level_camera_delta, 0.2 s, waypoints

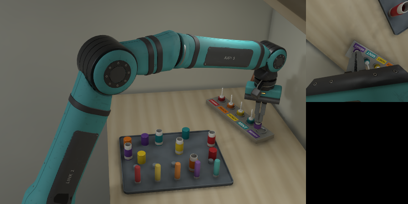R 358 731 1138, 0 100 0, -95 0 31, 3. Camera 823, 0 51 86, 100 0 0

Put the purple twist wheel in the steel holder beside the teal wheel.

R523517524500498500497
